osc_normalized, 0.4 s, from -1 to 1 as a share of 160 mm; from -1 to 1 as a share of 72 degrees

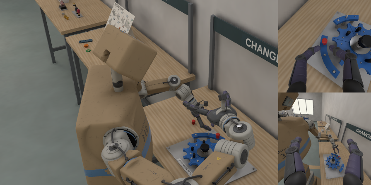R 321 -85 638, -29 95 -7, 96 29 2, 126, tips 0 -74 146, 0 74 147. L 430 402 120, 58 -35 -73, -51 -86 0, 23, tips 0 21 146, 0 -19 147. Base. Camera 144 -1128 1365, -4 84 -55, 100 0 -7

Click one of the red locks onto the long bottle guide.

[0.000, -0.004, 0.000, 0.000, 0.000, 0.000, -1.00, 0.000, 0.000, 0.000, 0.000, 0.000, 0.000, 0.158, -0.101, -0.049, -0.037, -0.067, 0.068, 0.50, 0.000, 0.000, 0.000, 0.000, 0.000, 0.000, 0.000, 0.000, 0.000]
